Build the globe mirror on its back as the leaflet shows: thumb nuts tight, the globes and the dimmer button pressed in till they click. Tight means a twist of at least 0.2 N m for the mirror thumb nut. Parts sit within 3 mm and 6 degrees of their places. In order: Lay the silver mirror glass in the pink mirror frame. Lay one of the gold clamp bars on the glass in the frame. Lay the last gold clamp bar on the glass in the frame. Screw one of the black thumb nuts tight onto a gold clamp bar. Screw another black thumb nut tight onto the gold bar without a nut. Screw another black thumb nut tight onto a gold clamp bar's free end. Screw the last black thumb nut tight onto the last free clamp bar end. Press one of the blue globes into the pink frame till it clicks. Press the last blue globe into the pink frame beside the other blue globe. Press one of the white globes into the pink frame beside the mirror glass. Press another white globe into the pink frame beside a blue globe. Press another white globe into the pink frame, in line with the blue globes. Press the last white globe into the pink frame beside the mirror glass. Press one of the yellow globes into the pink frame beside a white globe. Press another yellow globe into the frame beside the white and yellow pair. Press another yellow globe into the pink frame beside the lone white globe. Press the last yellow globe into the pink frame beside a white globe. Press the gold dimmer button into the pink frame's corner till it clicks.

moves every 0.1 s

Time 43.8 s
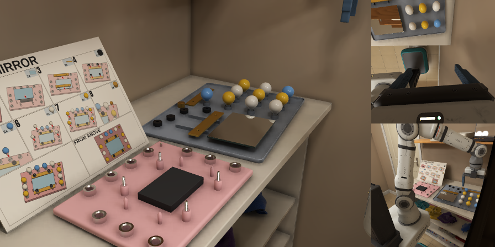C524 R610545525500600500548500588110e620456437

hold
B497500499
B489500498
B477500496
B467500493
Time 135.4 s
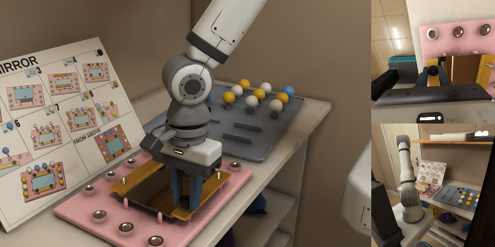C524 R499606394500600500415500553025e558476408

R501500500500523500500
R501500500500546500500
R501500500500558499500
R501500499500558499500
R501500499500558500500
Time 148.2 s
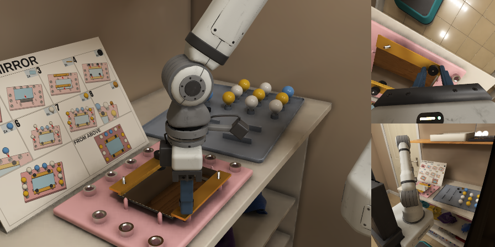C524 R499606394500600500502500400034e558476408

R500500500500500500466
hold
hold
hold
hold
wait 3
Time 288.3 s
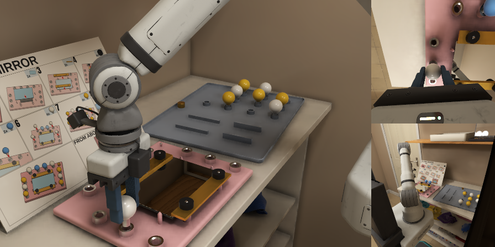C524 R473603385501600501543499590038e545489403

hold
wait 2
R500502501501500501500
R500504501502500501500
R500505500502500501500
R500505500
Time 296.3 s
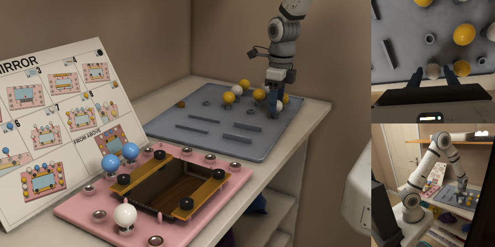C524 R565611520500600500548500588054e590474475

hold
hold
R500499500500500500460
R500500500500500500460
R500500500500500500460
R500500500500500500460
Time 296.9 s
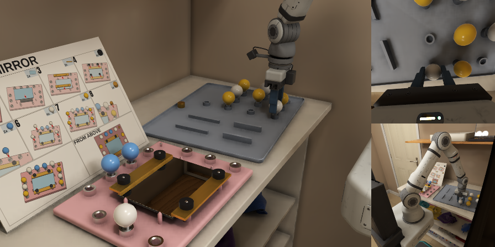C524 R565611520500600500548500588039e590474475

R500500500500500500490
R500500500500500500490
R500500500500500500490
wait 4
R500491500
R500480500
R500466499
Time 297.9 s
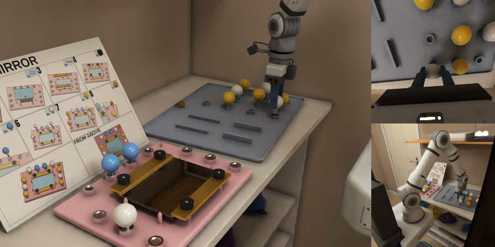C524 R565606520500600500548500588038e591472473

R499458498
R492459493
R484467485
R472481475
R464491468
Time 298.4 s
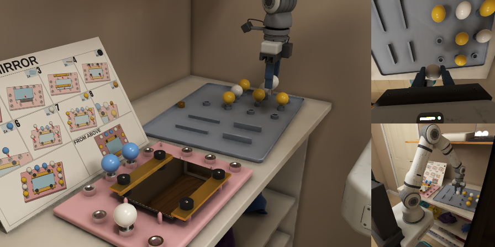C524 R557590512501600500548499588038e594464460

R459498463
R458500462
R457500461
R457500461
R457500461
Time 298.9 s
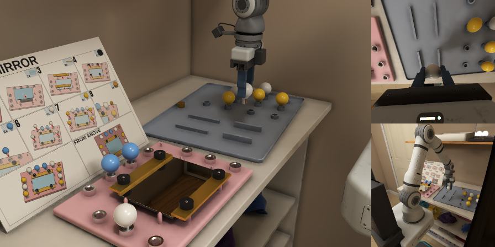C524 R537590494501600501548499588038e586464451

R457500462
R457500462
R456500462
R457501461499500501500
R457500462
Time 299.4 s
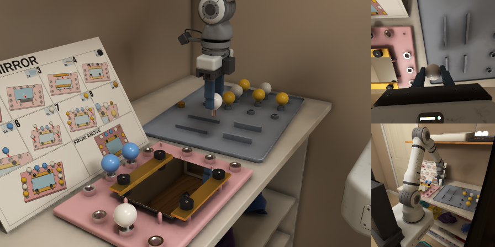C524 R514590473501600500548499588038e576466444

R457500462
R456500462
R456500461
R457499462
R458500462
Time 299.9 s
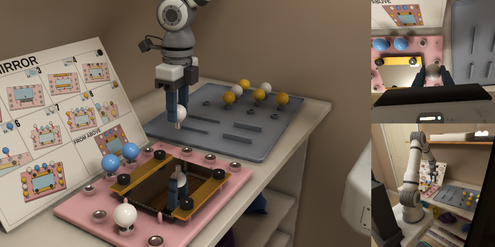C524 R492589453500600500548499588038e564472437

R457500462
R456500461
R457500461
R458500462
R457500462
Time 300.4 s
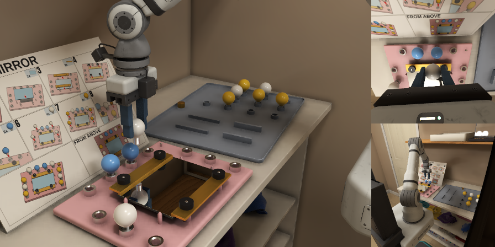C524 R470590433500600500548499588038e551481428

R457500462
R458501463
R464507468
R472515474
R481523483
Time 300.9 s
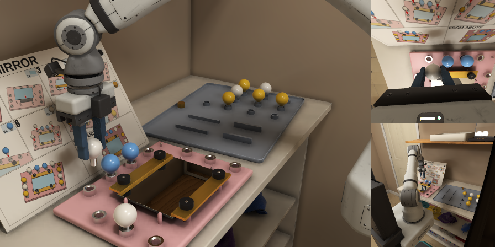C524 R452594417500600500548499588038e538495420

R489525490
R495524496
R499519499
R500511500
hold
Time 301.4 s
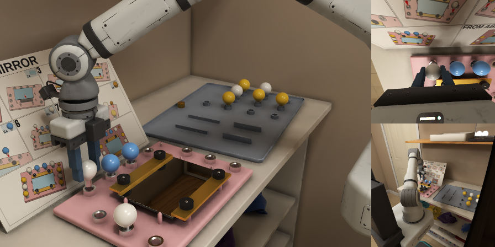C524 R450603415500600500548500588038e533503419

hold
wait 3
R501502499501501500500
R501504499502501500500
R501505499
R500505500
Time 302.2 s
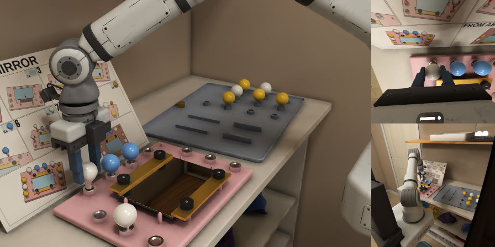C524 R450604415500600502549498587038e533503418

R500505500
R500506500
R500505500
R501505500
R500505500
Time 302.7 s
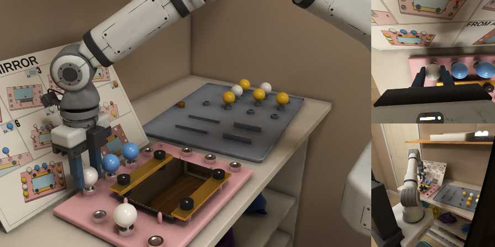C524 R450607415500600502549498587038e532504418

R500506500
hold
R500505500
hold
R500506500
hold
R500507500
hold
R499501500500500500500
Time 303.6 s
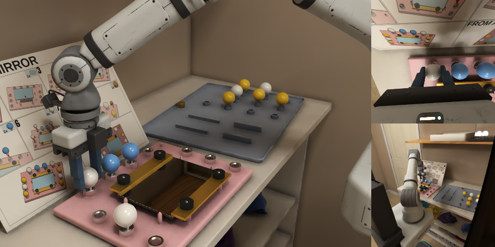C524 R450607415500600501549499587038e532505418

R500501500
hold
hold
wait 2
R500501500501500500514
R500501500501500500512
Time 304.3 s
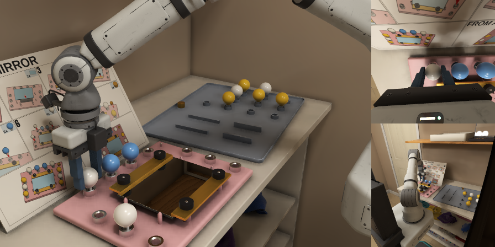C524 R450608415500600502549499587044e532504418

hold
hold
R500498500
R500491500
R500481500500500500504
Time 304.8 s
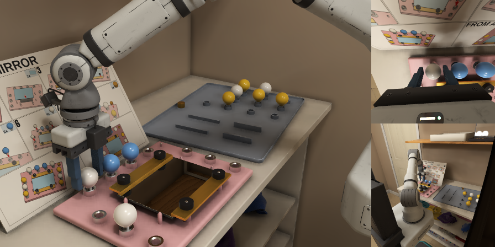C524 R450606415500600502549498587050e533504418

R502471503
R505467507500499500500
R513474519
R521485531
R528494542
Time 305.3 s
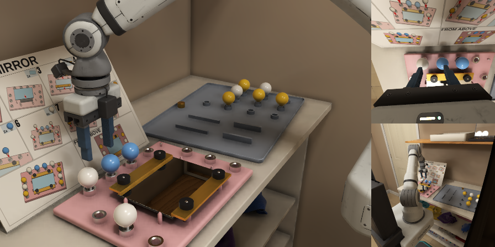C524 R456594424499600502548499588054e539494422

R531498546
R533500549
R533500550
R533499550500499499500
R533499549
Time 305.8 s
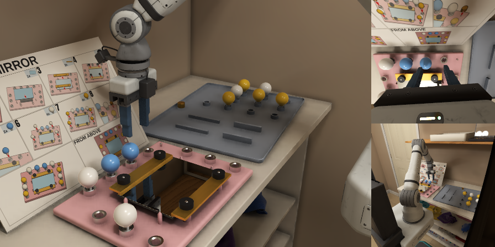C524 R472594449500600501547499588054e548484434

R533500549
R533500549500500500500
R533500549
R533499549500499500500
R533500549
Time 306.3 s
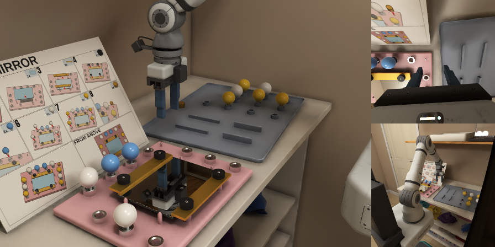C524 R489594474500600501546500589054e557479446

R533500549
R533500549
R533499549
R533500549500499499500
R533500549
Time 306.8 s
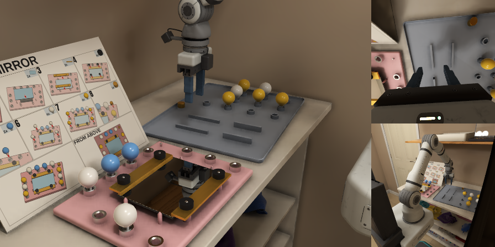C524 R506594500500600500546500589054e566477457

R533500550
R532499550
R532500549
R532500549500499500500
R533500549
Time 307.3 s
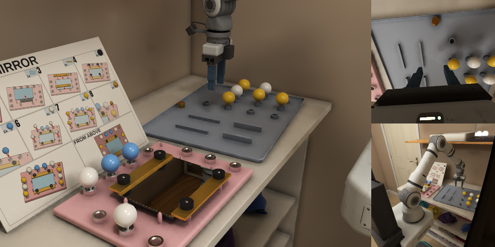C524 R522594525500600500545500589054e573479470

R533499550
R533500549
R532500548
R528505541
R521510533
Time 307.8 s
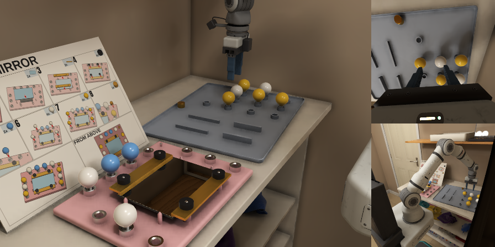C524 R537595549500600499545501589054e580484482

R512515520
R506516509
R502511502
hold
hold
R500500499
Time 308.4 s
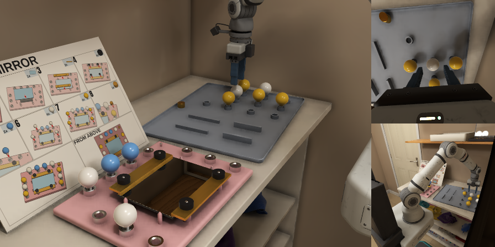C524 R540600552500600500545500589054e580488487

R500501499
R499506499
R499512500500499500500
R500519500
R500521500
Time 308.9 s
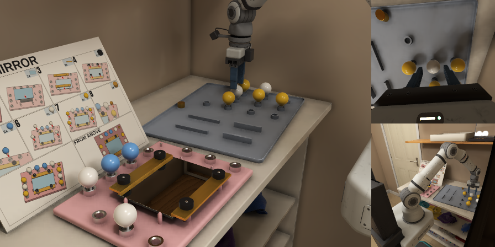C524 R540605552500600500544500590054e579491489

R500519500
R500515499
R500508500
hold
hold
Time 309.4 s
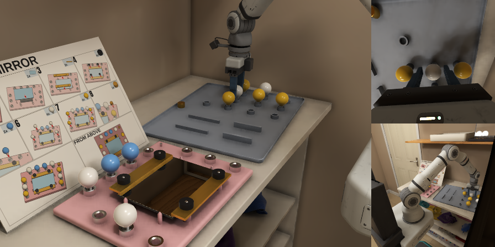C524 R539611552500600500544500590054e578494491

R500500500500500500460
R500500500500500500460
R500500500500500500460
R501499499500500500460
R501499499500500500460
R500500500
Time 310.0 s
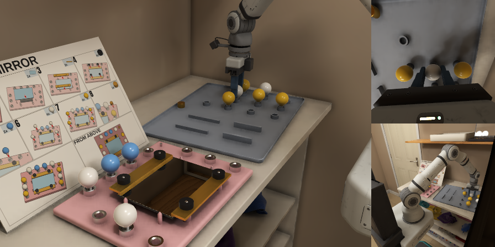C524 R540611552500600500544500590038e578494491

R500500500
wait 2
R500490500
R500480500
R499467499
R497461497
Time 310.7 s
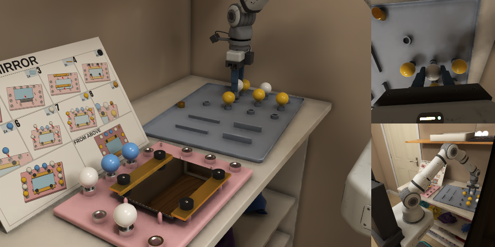C524 R539604552500600500544500590038e579490488

R488466490
R479477481
R468489471
R461496464
R457499461
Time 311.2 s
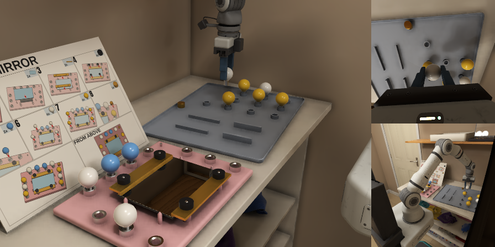C524 R527593541500600500544500590038e576484479

R456500460
R457501460
R459500459
R461500457
R463500455
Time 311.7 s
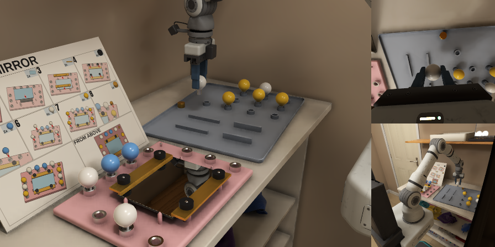C524 R506594520500600500544500590038e565484469

R466500452
R468499451
R471499449
R473500448
R476500447
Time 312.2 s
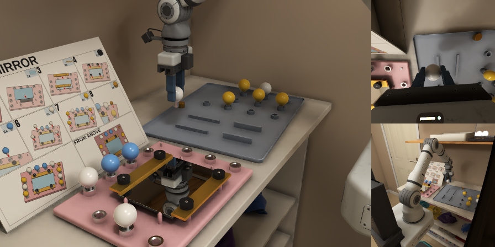C524 R490594495500600500544499590038e558483457

R478499446
R480499445
R481500445
R482502447
R483504451
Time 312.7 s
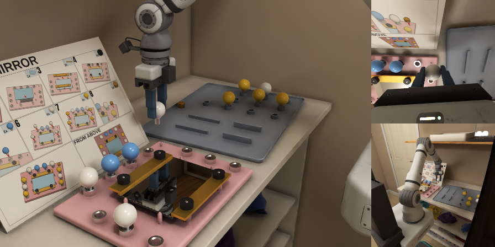C524 R480594467500600501544499590038e553482443

R487512462
R492520475
R496522488
R498519496
R500510499
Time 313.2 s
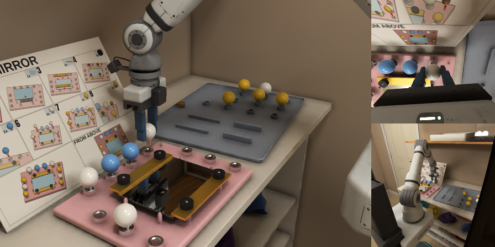C524 R476602455500600500544500590038e547486439

R501504500
hold
hold
hold
R500501501501500500500
R500503501503500501500
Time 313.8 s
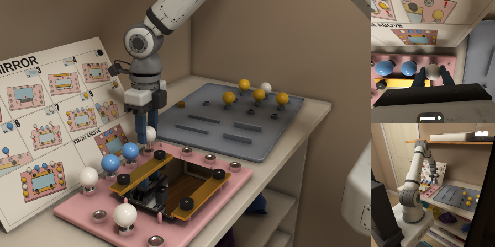C524 R476604455500600501544499590038e547486439

R500505500
R500505500
R500505500
R500505500
R500505500
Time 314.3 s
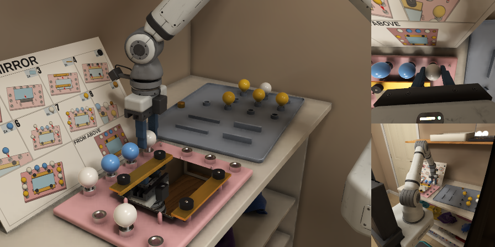C524 R476607455499600503544498590038e546487438

R500505500
R500505500
R500505500
R500505501
hold
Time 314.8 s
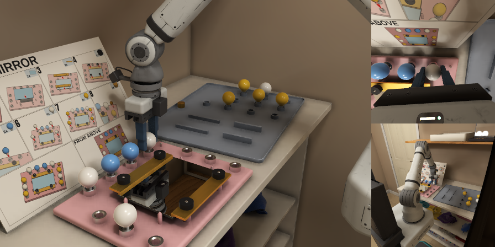C524 R476608455499600502544499590038e545488439

R500505500501500499500
R500506500
hold
hold
R500507500
R500500500
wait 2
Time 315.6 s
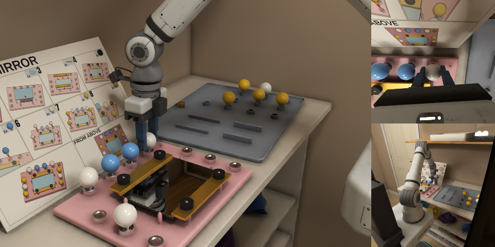C524 R476608455499600502544499590038e546488439

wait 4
R500499500
hold
hold
R500499500501500500514
R500499500501500500513
hold
hold
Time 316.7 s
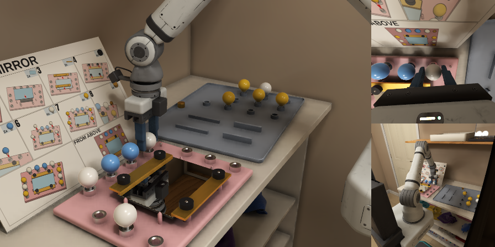C524 R476608455499600502544498590047e546488439

hold
hold
R501495500
R501486500
R502476502500500500504
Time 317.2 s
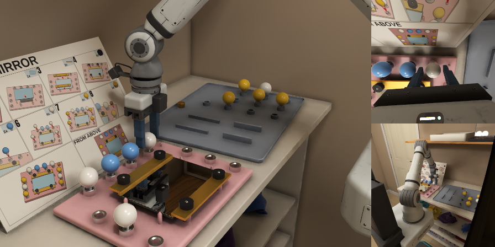C524 R476604455499600503544498590051e547487438

R503468504
R510471512
R519481522
R529492533
R534497540499501499500
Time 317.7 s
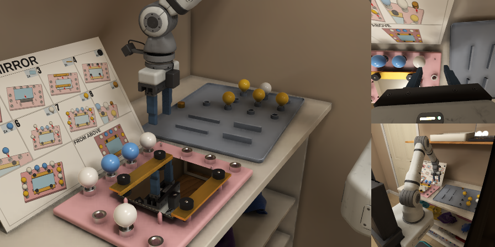C524 R485594466499600503544498590055e555479441

R538499543
R539500544
R539500543
R538500544
R538500544
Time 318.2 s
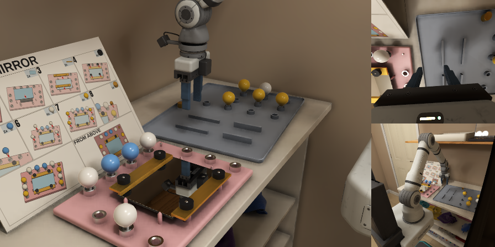C524 R504594488500600502545499589055e565475452

R538500544
R538499544500501500500
R538499544
R538500544
R538500543
